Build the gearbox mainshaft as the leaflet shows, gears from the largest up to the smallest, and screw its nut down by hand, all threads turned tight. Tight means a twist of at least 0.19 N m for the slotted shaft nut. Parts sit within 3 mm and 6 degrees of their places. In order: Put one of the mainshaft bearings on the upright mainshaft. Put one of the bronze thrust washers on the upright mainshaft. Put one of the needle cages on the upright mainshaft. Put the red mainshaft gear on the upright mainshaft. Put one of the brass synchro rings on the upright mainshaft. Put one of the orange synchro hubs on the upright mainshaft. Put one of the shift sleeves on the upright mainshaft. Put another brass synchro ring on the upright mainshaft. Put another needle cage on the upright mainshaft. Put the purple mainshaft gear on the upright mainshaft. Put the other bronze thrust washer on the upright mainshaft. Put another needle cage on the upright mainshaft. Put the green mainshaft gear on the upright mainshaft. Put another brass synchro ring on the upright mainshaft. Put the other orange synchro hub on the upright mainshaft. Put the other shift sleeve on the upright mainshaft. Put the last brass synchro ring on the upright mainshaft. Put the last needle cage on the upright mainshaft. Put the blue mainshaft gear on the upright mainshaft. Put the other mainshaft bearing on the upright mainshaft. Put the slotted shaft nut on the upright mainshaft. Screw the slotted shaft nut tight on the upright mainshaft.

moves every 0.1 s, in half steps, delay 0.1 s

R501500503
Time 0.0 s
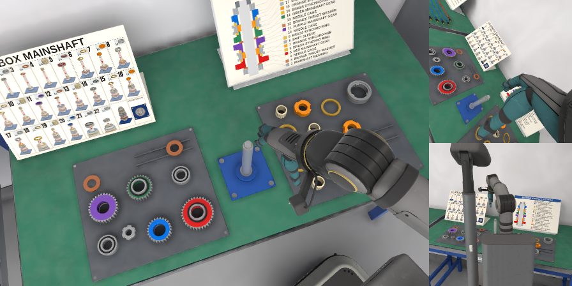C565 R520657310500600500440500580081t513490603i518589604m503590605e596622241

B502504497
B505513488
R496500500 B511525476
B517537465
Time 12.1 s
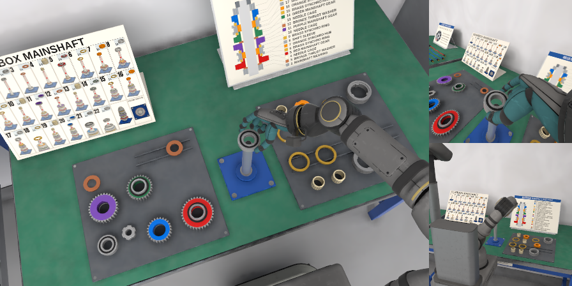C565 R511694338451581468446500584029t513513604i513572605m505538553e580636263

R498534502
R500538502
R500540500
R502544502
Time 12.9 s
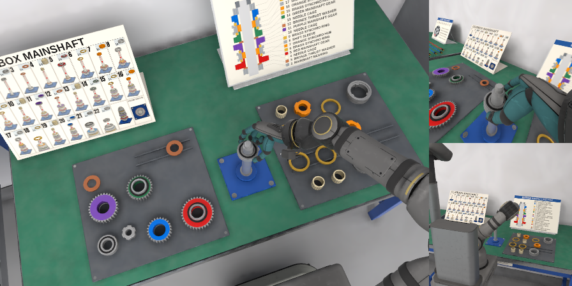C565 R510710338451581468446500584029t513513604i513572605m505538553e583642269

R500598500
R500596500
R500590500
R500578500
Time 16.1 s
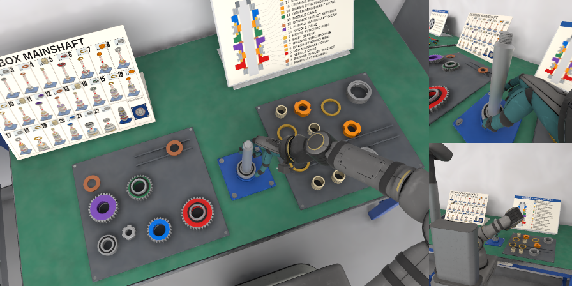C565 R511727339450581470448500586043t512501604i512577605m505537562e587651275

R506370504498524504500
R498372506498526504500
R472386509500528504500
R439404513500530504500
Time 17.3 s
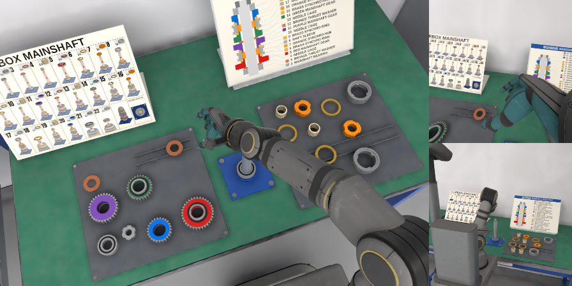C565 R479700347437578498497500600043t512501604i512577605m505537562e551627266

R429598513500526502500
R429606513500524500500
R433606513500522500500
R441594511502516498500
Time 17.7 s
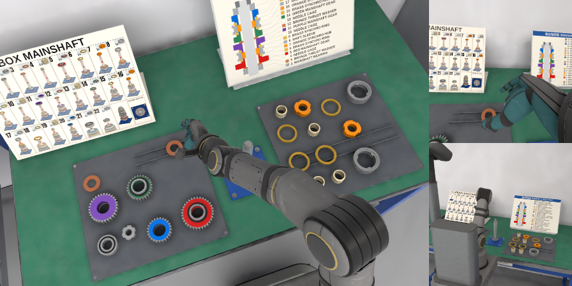C565 R465716349436576508513501599043t512501604i512577605m505537562e535632274

R456572508502512498500
R476542505
R492518502
hold
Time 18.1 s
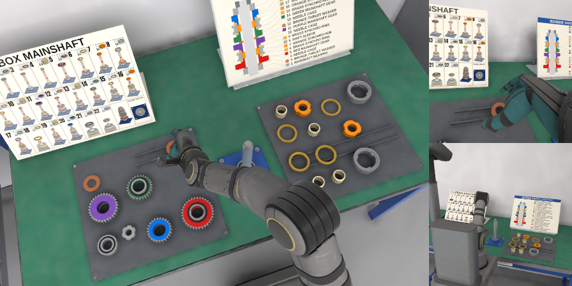C565 R457729351437576513520500598043t512501604i512577605m505537562e524641281

hold
hold
hold
R507510516498496496500t500501500i500499500
R513522531498492494500t501505501i501495501m500500499
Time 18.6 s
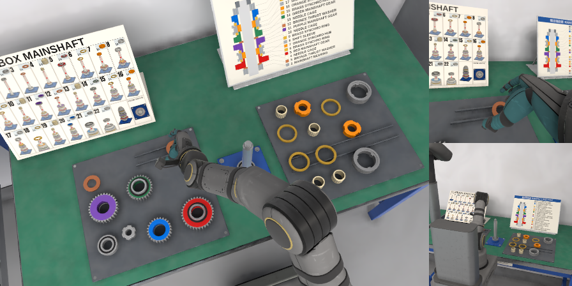C565 R456730351437577513521500598043t512501604i512577605m505537562e524641281

R516542535498488490500t500502500i500497500m500499500
R515552531499486488500t500503500i500497500
R509556518t500505500i500495500m500500499
R504550508498494496500t500499500i500499500m500501500
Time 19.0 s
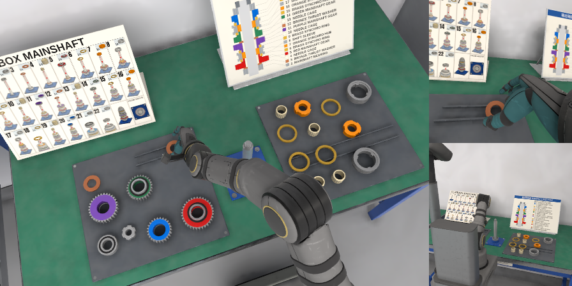C565 R459738357442581508513500599038t513504605i513573605m505536562e524646286

R502538502t500499500i500501500
R500526500t500498500i500503500m500500501
R502514500
R502506500
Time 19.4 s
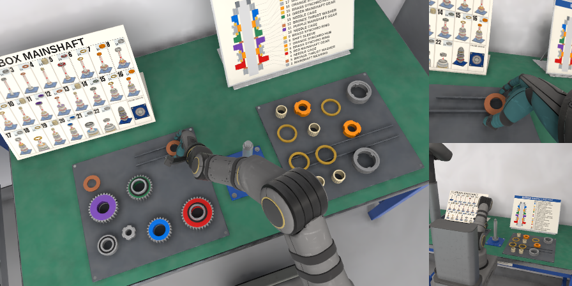C565 R459745357442581506512501599038t512504605i513573606m505537562e524651290

hold
Rt500502500i500498500
Rt500504500i500496500
hold
Rt500504500i500496500
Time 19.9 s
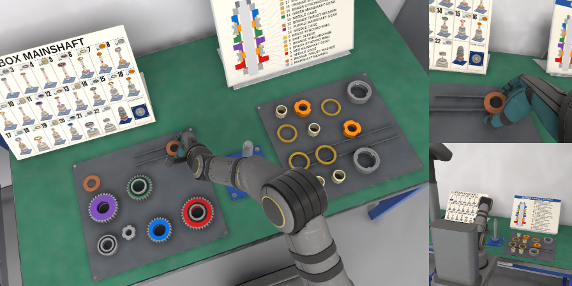C565 R459745357442581507512501599035t513506605i513571606m505537562e524652291

Rt500503500i500496500
Rt500503500i500496500
Rt500503500i500495500
Rt500504500i500500499
Rt500502500i500498500
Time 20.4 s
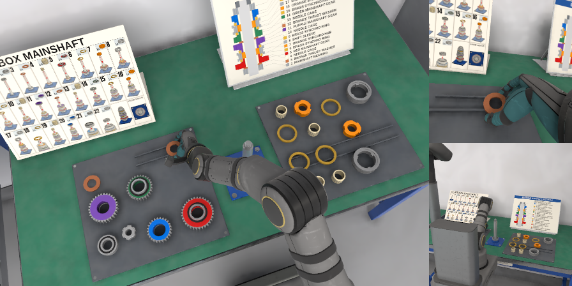C565 R459745357442581507512500599030t513509605i513567606m505537562e524652291

Rt500506499i500494499m500500498
Rt500510499i501488499m500500497
hold
Rt500512499i501488499m500500497
Rm500500497
hold
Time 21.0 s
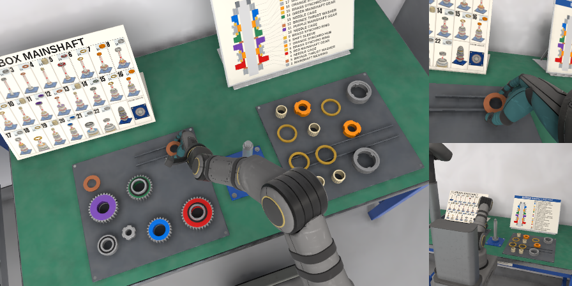C565 R459745357442581507512500599028t513511605i513566605m505537558e524652291

Rm500500497
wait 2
R500484500i501488498m500500498
R500466502
R500444502500498500500
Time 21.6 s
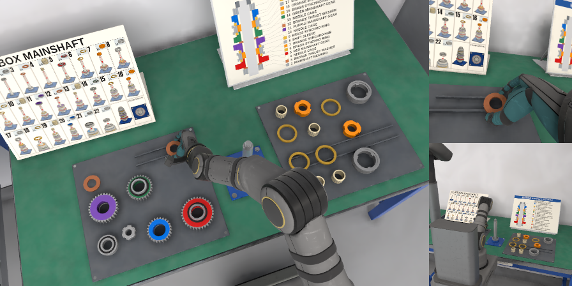C565 R459745357442581507512501599028t512511605i513566605m505537555e524651291

R502428502500496500500m500501498
R502408500500488500500
R504392500500482500500
R514382499500476500500
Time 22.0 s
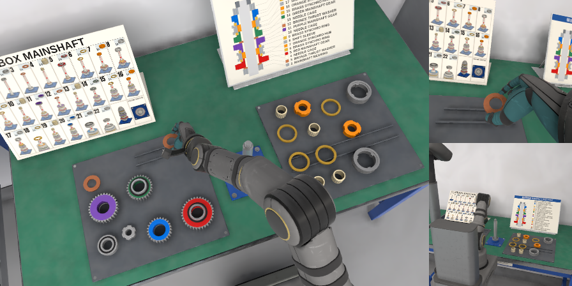C565 R459733357442581505509500600029t512511605i513566605m505538553e525644285

R526380495500472500500
R541382490500468500500
R553386487500466500500
R563392481500466500500e566466461
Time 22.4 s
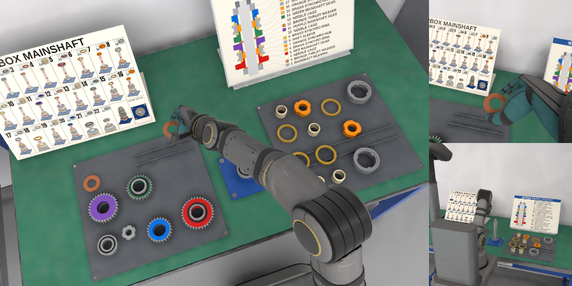C565 R464709355442581494490500599029t512511605i513566605m505538553e534635278

R571400477498464500500e554470457
R585422472498464500500
R602448469498464500500
R612480465498466502500
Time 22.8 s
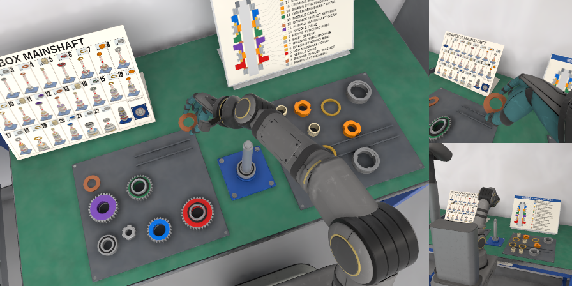C565 R477693350446582482469500595029t512511605i513566605m505538553e544629270

R614504464498468502500
R612518463500470502500
R608522465500474500500
R594520471498482500500
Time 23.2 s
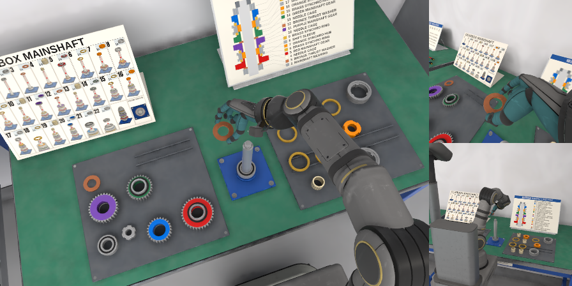C565 R498693343450582472451500587029t512511605i513566605m505538553e551627265

R573516476498490500500
R545510486498494500500
hold
hold
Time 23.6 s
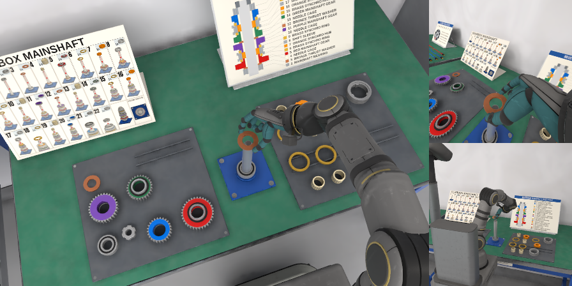C565 R510695339452582468446500584029t512511605i513566605m505538553e554626262

hold
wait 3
R500502502
hold
hold
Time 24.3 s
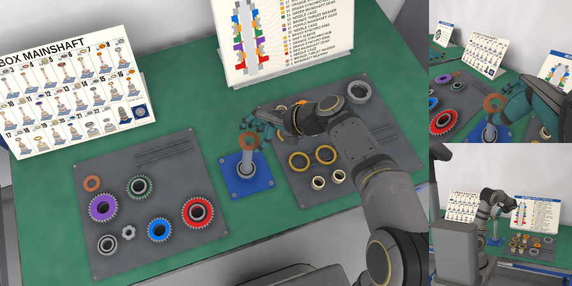C565 R510696339452581468445501584029t512511605i513566605m505538553e554627263

R500500500
hold
Rt502512499
R500502500
R500512500500500496500
R498522500500500494500
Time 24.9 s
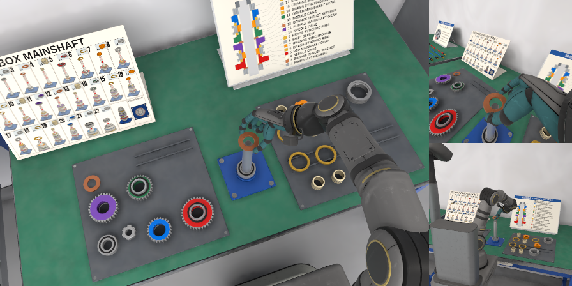C565 R510696339452582468445501584029t513510605i513565605m505538553e554627263

R498528500
R498528500
R498520500
R498512500
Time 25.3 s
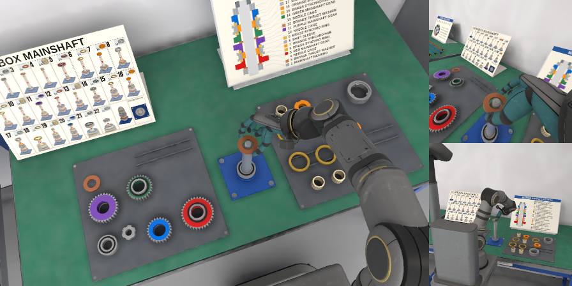C565 R509701339454583468445502584029t513510605i513565605m505538553e555627264

hold
R502502502
R504502502
R504502502
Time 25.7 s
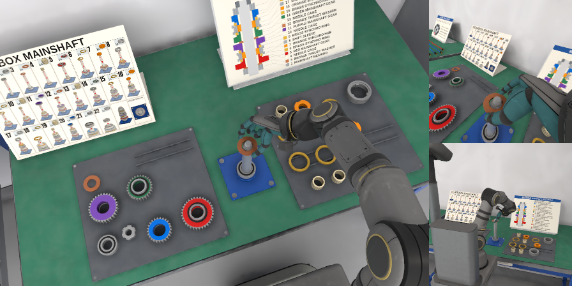C565 R509702339454583468445502584029t513510605i513565605m505538553e555628265

R502502502t499512498
R500502500
R498502500
R498502498
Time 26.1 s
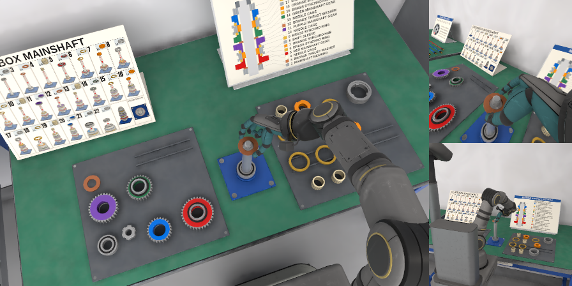C565 R510703339454583468445502584029t512510604i513565605m505538553e555628265

hold
R502502502
hold
R504502502t502512499
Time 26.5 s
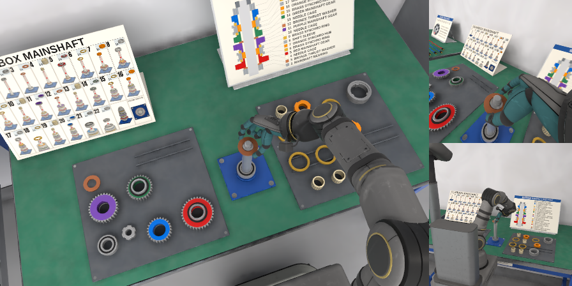C565 R509703339454583468445502584029t512510604i513566605m505538553e555628265

R502502500
R500506500
R498522500
R500542500
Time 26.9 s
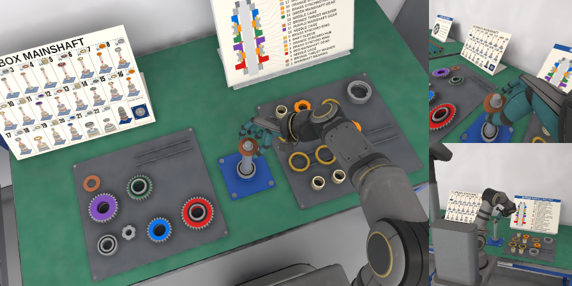C565 R510704339454583468445502584029t513510604i513566605m505538553e556628266

R500566500
R500586500
R500598500
R500600500
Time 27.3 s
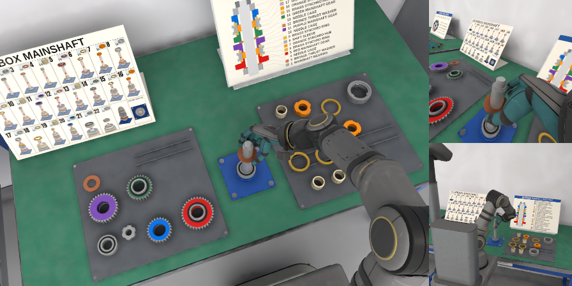C565 R509717339454583468445502584029t513510604i512566605m505538553e559631271

R500594500
R500584500
R500566500
R500546500
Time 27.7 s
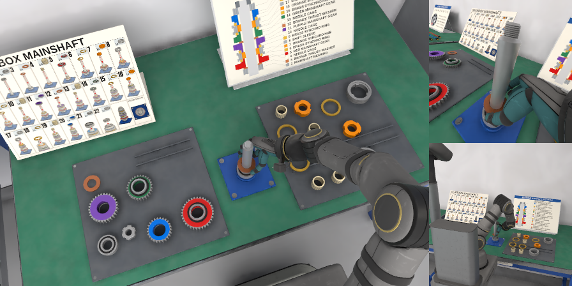C565 R509734339454583468445502584029t513510604i512566605m505538553e564639281

R500526500
hold
hold
hold
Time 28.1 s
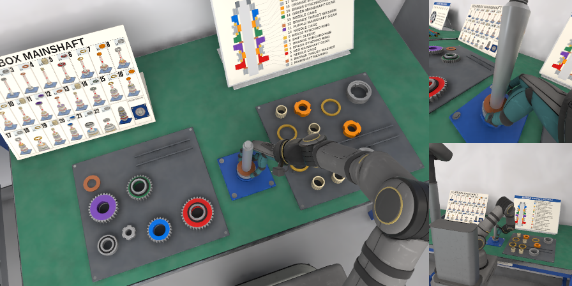C565 R509738339454583468445502584029t513510604i513566605m505538553e566643284

Rt500506500i500494500
Rt500499500i500499500
Ri500501500
Rt500498500i500501500
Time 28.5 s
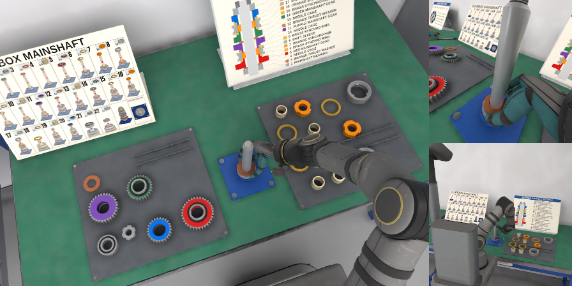C565 R509738339454583468445502584030t512509604i512567605m505538553e566643284

Rt500498500i500502500
Rt500497500i500503500
Rt500495500i500508500m500499504
Rt500496500m500498506
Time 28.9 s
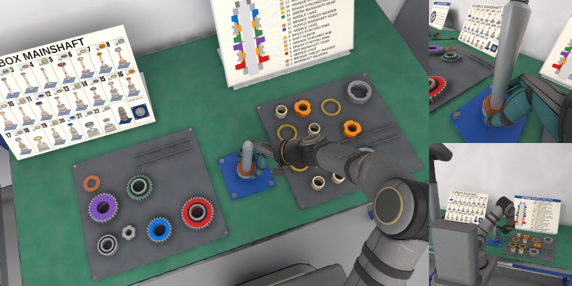C565 R509738339454583468445502584034t512507604i512569605m505538553e566643284

Ri500504500m500499507
Rm500500505
Rm500500504
Rm500500503
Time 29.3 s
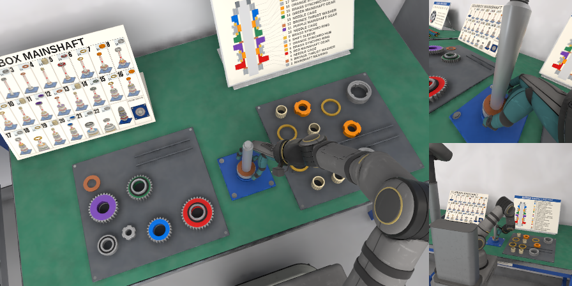C565 R509738339454583468445502584040t512503604i512575605m505536560e566643284

hold
Rt500501500
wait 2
R513480511
R531460520t500502500i500498500
R561454527500496500500t500505500i500496500
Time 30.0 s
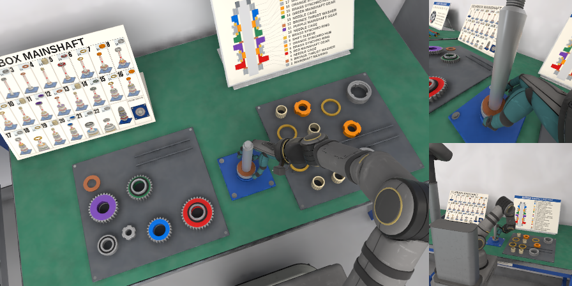C565 R511736340454583468445502584039t512504604i512575605m505536562e566643284

R587460528500490500500i500496500
R609474515500484502500t500504500i500496500
R622486498500480502500t500504500i500496500
R627494482500478504500t500499500i500499500
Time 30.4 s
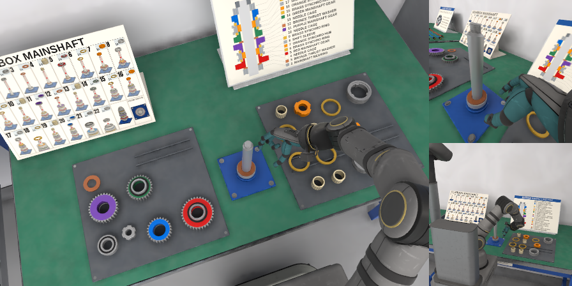C565 R527730344456583465440501580032t513509604i512570605m505536562e568641281

R629498476498478504500t500504500i500496500m500500499
R627498474498478504500t500501500i500498500m500501500
R625500474498480502500t500503500i500497500m500501500
R611500477500484500500t501507499i501493499m500500499
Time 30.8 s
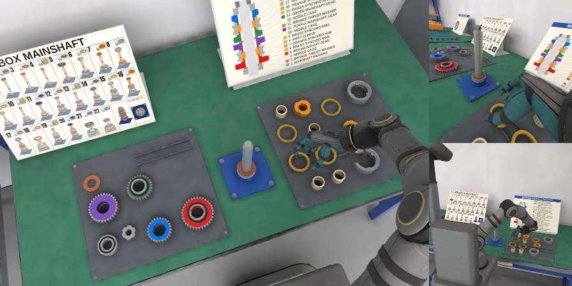C565 R550729339459582459430500571028t513511604i512567605m505537562e575645280

R589500480500490500500t500501500i500499500m500499500
R555500489i500501500
Rm500500501
Ri500502500
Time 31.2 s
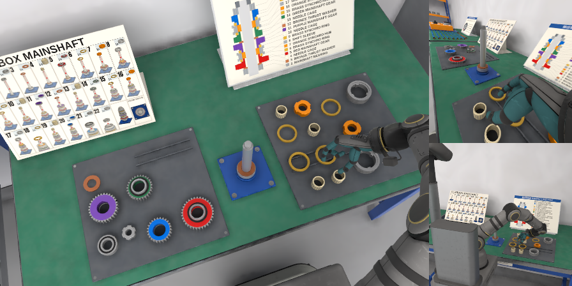C565 R565729336461582457426500567025t513513604i513565605m505536562e581649280

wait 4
R498498500
hold
hold
hold
R492516494
R483532487
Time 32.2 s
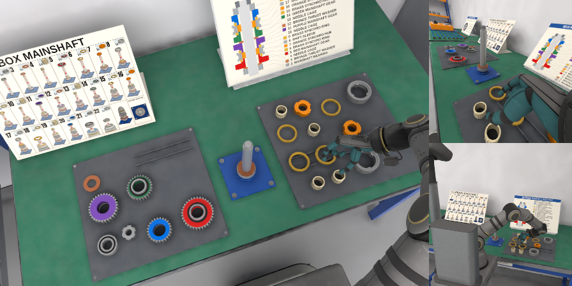C565 R565729336461582457426500567026t513512604i513566605m505537562e581649280

R475548479
R473552477
R475550477
R479542479
